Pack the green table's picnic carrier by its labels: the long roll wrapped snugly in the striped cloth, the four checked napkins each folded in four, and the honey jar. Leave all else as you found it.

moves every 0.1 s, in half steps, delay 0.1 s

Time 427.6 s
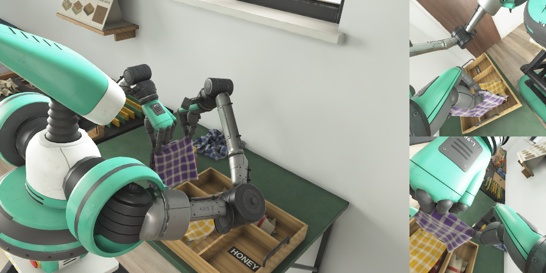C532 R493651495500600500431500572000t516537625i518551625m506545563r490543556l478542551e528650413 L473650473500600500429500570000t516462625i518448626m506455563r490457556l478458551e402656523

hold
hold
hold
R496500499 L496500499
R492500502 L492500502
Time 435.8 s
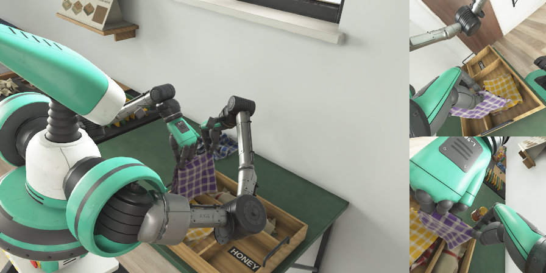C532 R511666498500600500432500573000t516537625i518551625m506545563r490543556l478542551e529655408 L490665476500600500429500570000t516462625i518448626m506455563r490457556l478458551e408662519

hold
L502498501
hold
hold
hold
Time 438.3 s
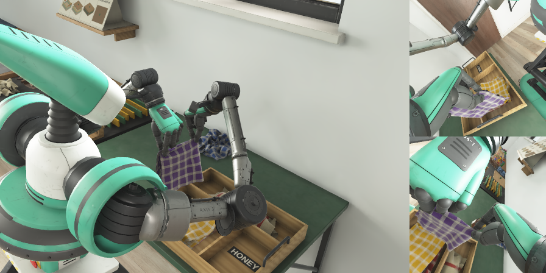C532 R497654497500600500431500572000t516537625i518551625m506545563r490543556l478542551e529650412 L477653475500600500429500571000t516462625i518448626m506455563r490457556l478458551e403658522

R460494509 L463496508
R464502509 L464502509
R469510510 L467510509
R478516507 L478516507
R491516503 L491516503
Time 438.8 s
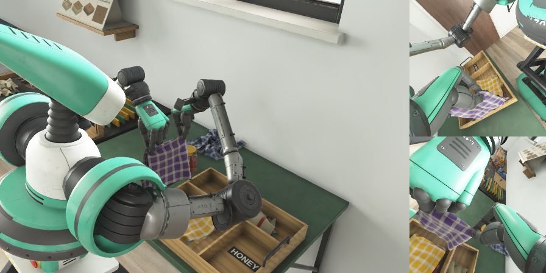C532 R487654499500600500431500572000t516537625i518551625m506545563r490543556l478542551e526650416 L467653477500600500429500571000t516462625i518448626m506455563r490457556l478458551e394659523

R500512500 L499510502
L501504498
hold
hold
hold
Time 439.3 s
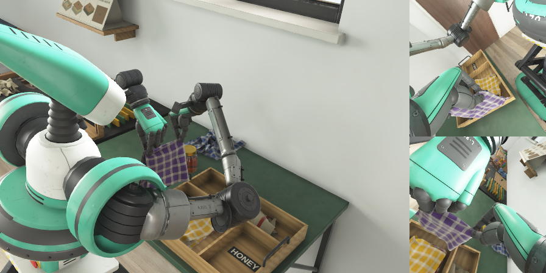C532 R486657500500600500431500572000t516537625i518551625m506545563r490543556l478542551e526652416 L466656478500600500429500571000t516462625i518448626m506455563r490457556l478458551e391660523

hold
hold
R500502500 L500502500
R497506501 L500508500
R497514501 L500514500
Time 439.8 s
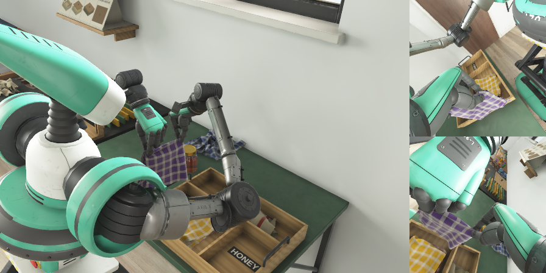C532 R486657500500600500431500572000t516537625i518551625m506545563r490543556l478542551e526652416 L466656478500600500429500571000t516462625i518448626m506455563r490457556l478458551e391660523

R498518499 L500516500
R500518500 L500518500
R500518500500502500500 L500518500
R500518500 L498518499501498498500
R498518499 L498518499
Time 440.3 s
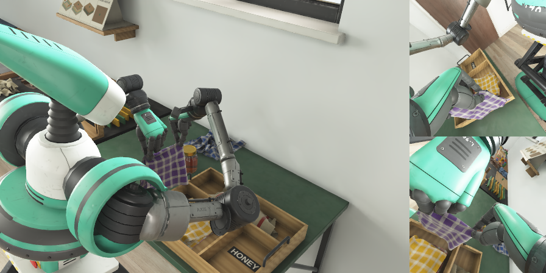C532 R486661500500600500431500573000t516537625i518551625m506545563r490543556l478542551e526654415 L466660478500600500429500571000t516462625i518448626m506455563r490457556l478458551e389662522

R498518499 L500518500
R500520500 L500518500
R502518501 L500520500
R500518500 L500518500
R500514500 L500514500
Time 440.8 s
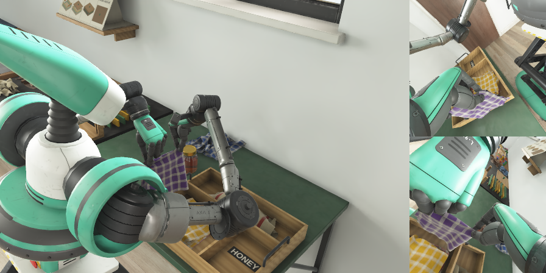C532 R486666500500600500432500573000t516537625i518551625m506545563r490543556l478542551e525657413 L466665478500600500429500570000t516462625i518448626m506455563r490457556l478458551e385664521

R500510500 L498510499
hold
R499502497
hold
hold
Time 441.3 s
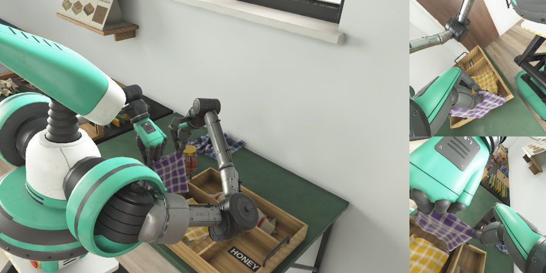C532 R486669500500600500432500573000t516537625i518551625m506545563r490543556l478542551e525658412 L466668478500600500429500570000t516462625i518448626m506455563r490457556l478458551e384665520

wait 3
R500502500 L501504498
R503508499 L502508497
R506514495 L506514495
R508516491 L507516493502502501500
R511516488 L510516490
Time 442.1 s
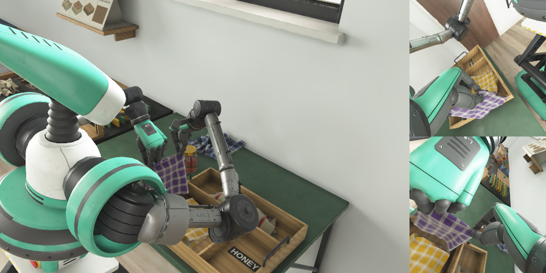C532 R487670499500600500432500573000t516537625i518551625m506545563r490543556l478542551e525659411 L466669477500600500429500570000t516462625i518448626m506455563r490457556l478458551e384665520

R512514489 L512514489500500500500
R514512487 L514512487
R515510486498498499500 L515510486
R515508486 L515508486
R515506486 L515506486
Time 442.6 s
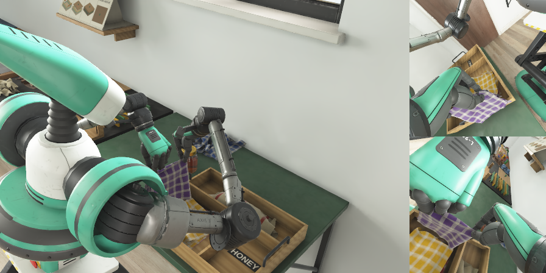C532 R489674497500600500432500573000t516537625i518551625m506545563r490543556l478542551e526661407 L469673474500600500429500570000t516462625i518448626m506455563r490457556l478458551e387667519

R516504484 L516506484
R517502485 L516504484
R517502485 L516502484
R516502484 L517500485
R516502484 L517500485
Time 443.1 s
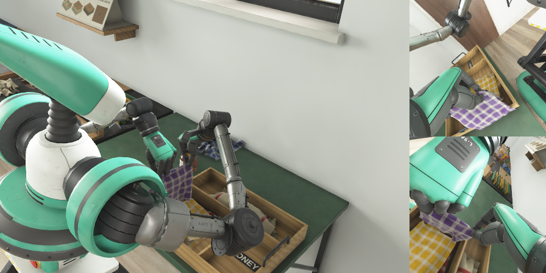C532 R494675492500600500431500572000t516537625i518551625m506545563r490543556l478542551e528661403 L474675470500600500429500570000t516462625i518448626m506455563r490457556l478458551e392669518

R516500487 L515500486
R515500489 L512500489
R508500491 L510500492
R503500495
L501498498
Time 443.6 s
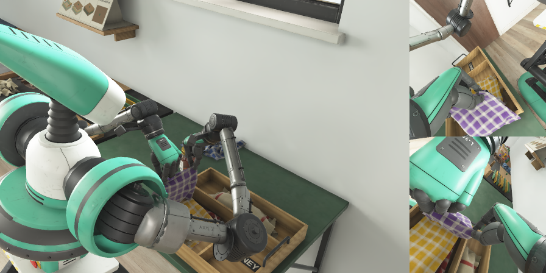C532 R498676489500600500431500572000t516537625i518551625m506545563r490543556l478542551e529662399 L478675467500600500429500570000t516462625i518448626m506455563r490457556l478458551e397669517

hold
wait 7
R500494500 L498496499
R499490502 L497492501
R496486502503502499500 L496486502
R496484502 L495482504
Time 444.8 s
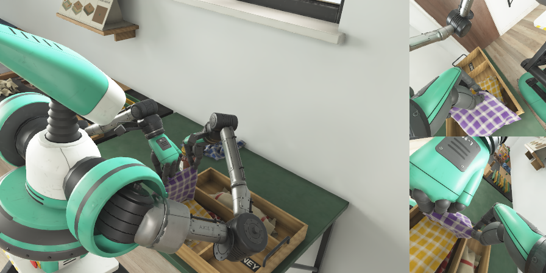C532 R498675489500600499431500572000t516537625i518551625m506545563r490543556l478542551e529661399 L478674467500600500429500570000t516462625i518448626m506455563r490457556l478458551e398669517

R496484502 L496484502
R498488503 L499488502
R499494502
hold
hold
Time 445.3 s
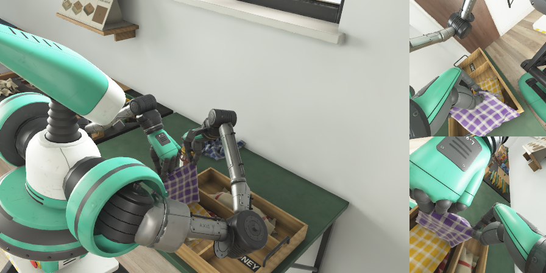C532 R497672490500600501432500573000t516537625i518551625m506545563r490543556l478542551e529660400 L477671468500600500429500570000t516462625i518448626m506455563r490457556l478458551e398668518

hold
hold
hold
hold
hold
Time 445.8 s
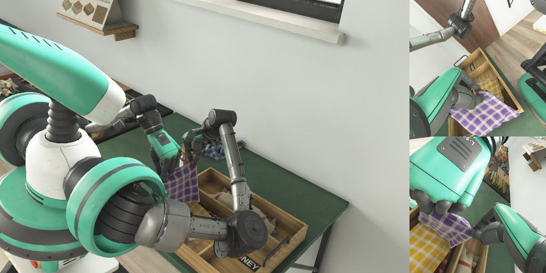C532 R497672490500600501432500573000t516537625i518551625m506545563r490543556l478542551e529660400 L477671468500600500429500570000t516462625i518448626m506455563r490457556l478458551e398668518

hold
hold
hold
hold
hold
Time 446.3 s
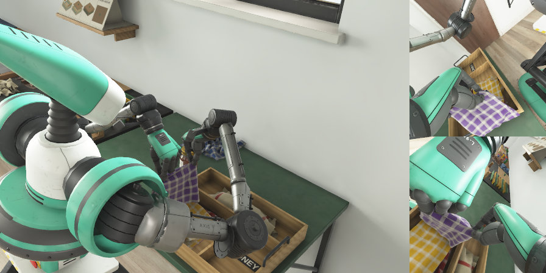C532 R497672490500600501432500573000t516537625i518551625m506545563r490543556l478542551e529660400 L477671468500600500429500570000t516462625i518448626m506455563r490457556l478458551e398668518

hold
hold
hold
hold
R502498501 L501500503
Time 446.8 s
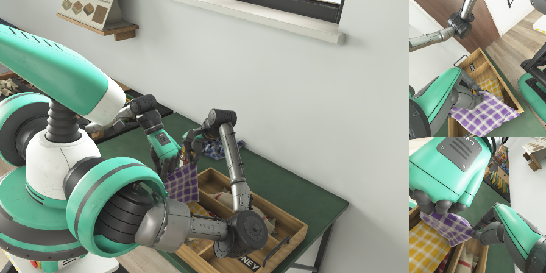C532 R497672490500600501432500573000t516537625i518551625m506545563r490543556l478542551e529660400 L477671468500600500429500570000t516462625i518448626m506455563r490457556l478458551e398668518

R504498505 L504500505
R508496510 L509500508
R509496511499500502500 L512502511498500499500
R511498512 L512502511
R511498512 L511502512
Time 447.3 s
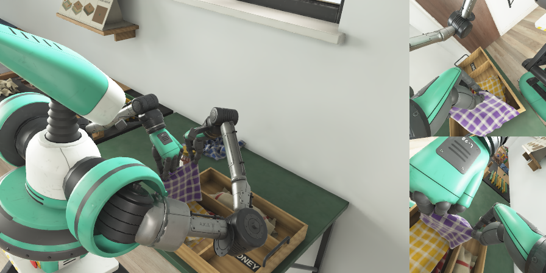C532 R499671491500600500432500573000t516537625i518551625m506545563r490543556l478542551e529660402 L479671469500600500429500570000t516462625i518448626m506455563r490457556l478458551e399668518

R512498511 L512502511
R512498511 L512502511
R513500514 L512502511
R511500512 L512502511
R512500511 L512500511
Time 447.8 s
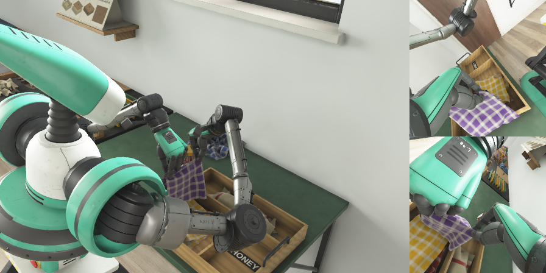C532 R502671495499600500432500573000t516537625i518551625m506545563r490543556l478542551e529658404 L482672472500600500429500570000t516462625i518448626m506455563r490457556l478458551e400667518

R512498511 L514500512
R514498512 L515500510
R512498511 L513502509
R509500508 L510500507
R507500505 L507500505
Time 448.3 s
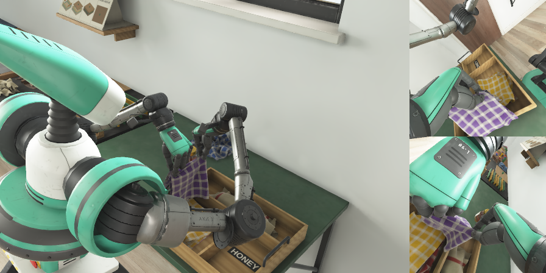C532 R505671498499600500432500573000t516537625i518551625m506545563r490543556l478542551e528657407 L485672475500600500429500571000t516462625i518448626m506455563r490457556l478458551e402667518

R505500503 L503500502
R502498501
hold
hold
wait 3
R495500497 L494498498
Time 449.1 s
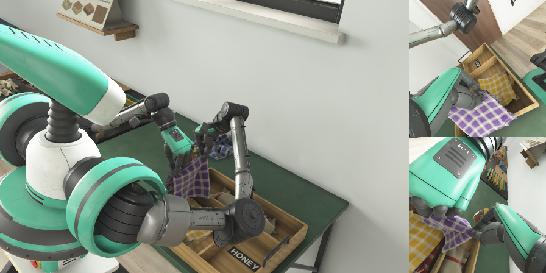C532 R506671499500600500432500573000t516537625i518551625m506545563r490543556l478542551e528657407 L486672476500600500429500570000t516462625i518448626m506455563r490457556l478458551e402667518

R489502492 L487496494
R482502487498498499500 L480494491
R477504484 L475494487
R475506483 L471496485
R475508483 L473500483
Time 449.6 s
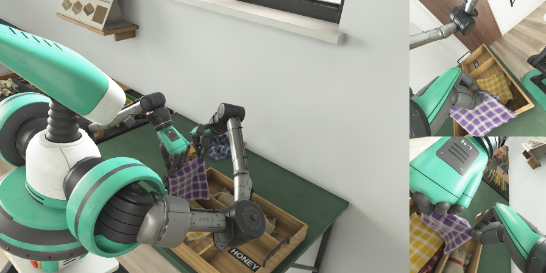C532 R503672496500600500431501572000t516537625i518551625m506545563r490543556l478542551e528658406 L483672474500600500429501570000t516462625i518448626m506455563r490457556l478458551e400667518

R475508483 L477504481
R479510481 L482510480501500503500
R495514479 L494514481
R509516480 L508516481
R518516481 L518516481
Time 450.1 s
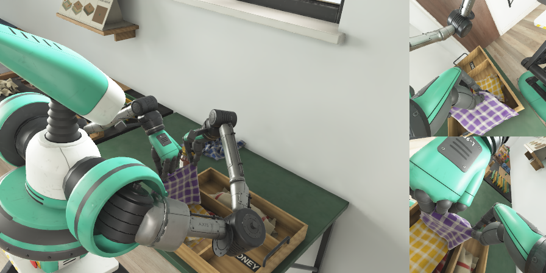C532 R498674491500600500431501572000t516537625i518551625m506545563r490543556l478542551e528661402 L477673470499600500429500570000t516462625i518448626m506455563r490457556l478458551e397668518

R521514480 L521516480
R521514480 L521514480
R519514479 L519514479
R518512481 L519512479
R519512479 L519512479
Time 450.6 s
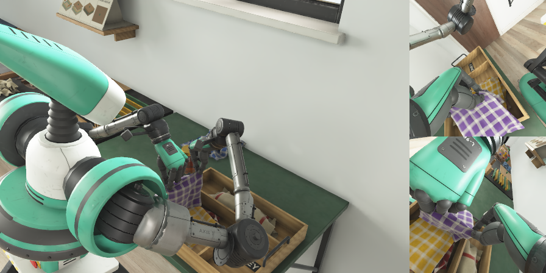C532 R503679486500600500431500572000t516537625i518551625m506545563r490543556l478542551e529663395 L483678464499600500429499570000t516462625i518448626m506455563r490457556l478458551e402670515

R521514480e507498473 L520514482
R521516480 L518516481
R518516481 L518516481
R517518483 L518516481
R517518483 L517518483
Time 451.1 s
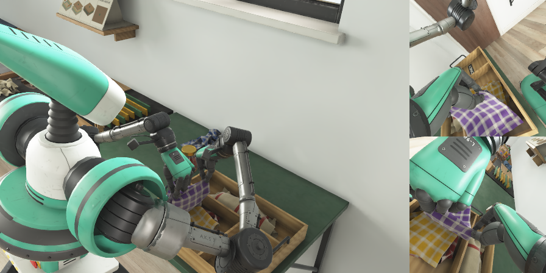C532 R508683481500600499431500572000t516537625i518551625m506545563r490543556l478542551e530663388 L488682459499600500429499570000t516462625i518448626m506455563r490457556l478458551e407672513

R517520483 L516520484
R516520484 L516522484
R516520484 L516520484
R514522483 L516520484
R516522484 L515520481
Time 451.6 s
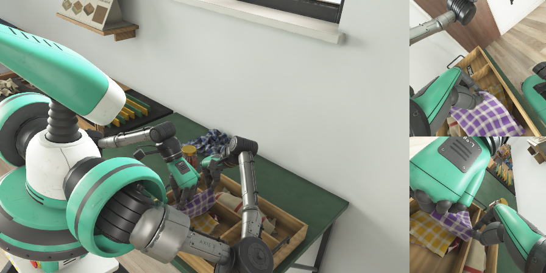C532 R513688477500600500431500572000t516537625i518551625m506545563r490543556l478542551e530664382 L492687455499600500429499570000t516462625i518448626m506455563r490457556l478458551e410674510

R516520484 L514522483
R516522484 L516522484
R516522484 L515522486
R515522486 L514522487
R512518489 L511518488
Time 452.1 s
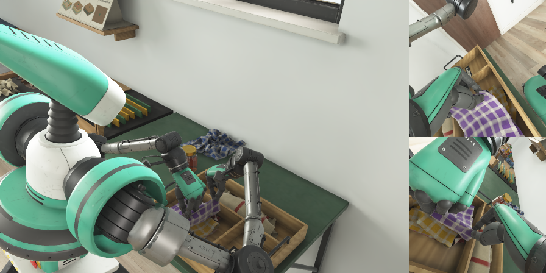C532 R517694473500600499431500572000t516537625i518551625m506545563r490543556l478542551e530665377 L496693451499600500429499570000t516462625i518448626m506455563r490457556l478458551e413676507

R508514491 L508514491
hold
hold
hold
hold
R502502497499500497500 L502502497499498497500
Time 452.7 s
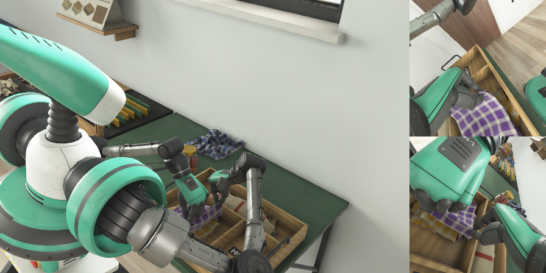C532 R519697471500600499431500573000t516537625i518551625m506545563r490543556l478542551e529665375 L498696449499600500429500570000t516462625i518448626m506455563r490457556l478458551e414677505

R505506493498500496500 L506506492498498496500
R508512489496500495500 L510512490496500495500
R512514486495500494500 L512514486495500494500
R513516485495500494500 L513516485493500493500
R513516485495500494500 L513516485493500493500
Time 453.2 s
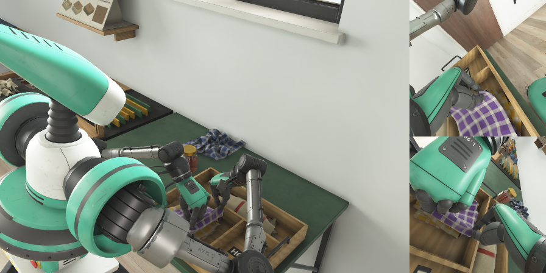C532 R521699469504600497431505572000t516537625i518551625m506545563r490543556l478542551e529665373 L500698447503600497429504570000t516462625i518448626m506455563r490457556l478458551e413678504

R513516485493500493500 L513516485491500492500
R514514487491500492500 L515514486491500492500
R514514487490502490500 L514514487491500489500
R515514486490502490500 L514514487491498489500
R515514486490500490500 L512516486489498488500
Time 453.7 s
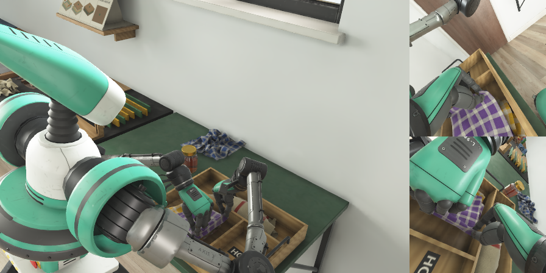C532 R525704465510599490432514572000t516537625i518551625m506545563r490543556l478542551e530664373 L504702443511599490429515569000t516462625i518448626m506455563r490457556l478458551e411682501

R512514486488500489500 L512516486488500489500
R510512490490500490500 L510514490490500490500
R506510495491500492500 L506510495493500493500
R502506497 L502504497496500495500
hold
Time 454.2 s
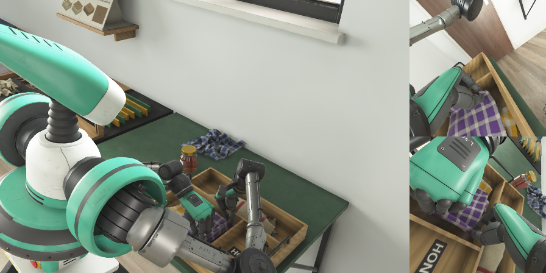C532 R528707461519596481434527570000t516538625i518551625m506545563r490543556l478542551e530663374 L507706439519596481431527567000t516462625i518448626m506455563r490457556l478458551e407685498

hold
L500500500
Lt501482493
Rt501514495i501489495m500499502r500499502l500499501 L499500502t500488495i500512495m500501502r500501502l500501501
R499500502t500501498i499505500m500499506r500499504l501499503 Lt499500499i498498499m500500506r500503504l501502505
R498502503t500492499i498515501m500497509r500497507l501497506 L497502501t499508500i497486501m500501510r500502508
Rt500490500i498513500m500499508r500498508l501498507 L496502502t500509500i498486499m500501509r500501505l501501507
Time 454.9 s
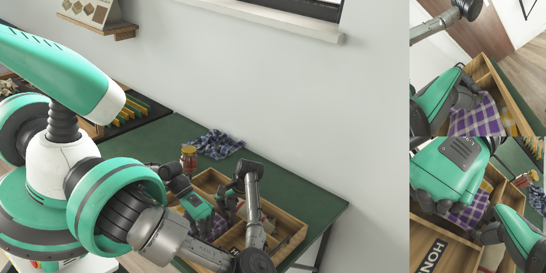C532 R528707461519596480434528570000t515538624i516552626m506544565r490542558l478541552e530663374 L508706439520596481431528567000t515462624i516447626m506456565r490458558l478459552e407685498

R496502502t500490501i499511500m500500502 L498502503t500509501m500501504r500500503
Rt500496500i500504499m500500502r500500502 L498502503t500504500i500496499m500500502r500500502l500501502
R498500503t500499500i500501500m500501502r500500501l500500501 Lt500501500i500499500r500500502l500500501
R498500503m500500502r500500501l500500501 L496502502500502500500i500501501r500500502
R498502503m500501502 Lr500500502
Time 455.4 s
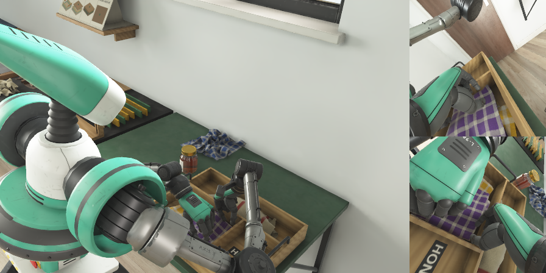C532 R527708462519596480434528570010t515529624i516565625m506543573r490540565l479539559e530664374 L507707440520596481431528567011t515471624i515434625m507457574r490459564l478461559e406686498

L498502503i500501500
R498500499499500502500
R498500499
hold
hold
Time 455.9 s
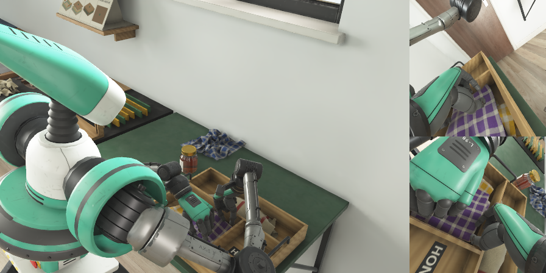C532 R527708462519596480434528570011t515529624i515565626m506544575r490540566l479539560e530664375 L507707440520596480432528568011t515471624i515435625m507456574r490459566l478461559e406685498

R500484500503500502500 L500486500504500505500
R500468500508500506500 L500470500507500507500
R500450500511500508500 L499450502510500510500
R500440500512500511500 L495438504511500512500
R502438501510500510500 L491434516509498511500
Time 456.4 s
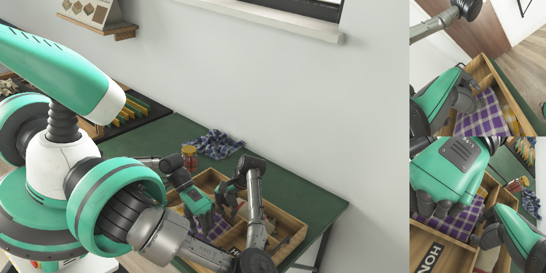C532 R527701463514598486433520571011t515529624i515565626m506544575r490540566l479539560e531663373 L506700441514598486430520569011t515471624i515435625m507456574r490459566l478461559e410683500

R502446501509502508500 L488440528509498508500
R501456503507504507500 L484450540507498507500
R502462504505502506500 L481456548507498507500
R502466504505502506500 L480460554505498506500
R502468504505502506500 L480462554505498506500
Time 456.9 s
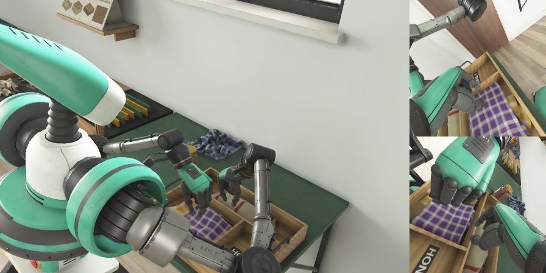C532 R527688464507599493433510574011t515529624i515565626m506544575r490540566l479539560e532660372 L502686451507599493428510568011t515471624i515435625m507456574r490459566l478461559e414676506

R503472502507502505500 L478468556505498506500
R503474502505502503500 L477474557504498505500
R505478503503502502500 L476478559504498505500
R504478505502502504500 L475480563502498504500
R504482505502502504500 L475482563502498504500
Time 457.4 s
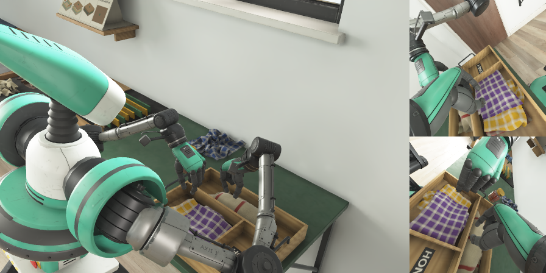C532 R528681465503600497434504575011t515529624i515565626m506544575r490540566l479539560e533659372 L496679466503600497426504567011t515471624i515435625m507456574r490459566l478461559e409671513

R505484506502502501500 L475486563503496502500
R505486506502502501500 L475488563
R504486508502502501500 L474488562502498501500
R503488507502502501500 L474490562501498503500
R504488505502502501500 L474492562502498504500
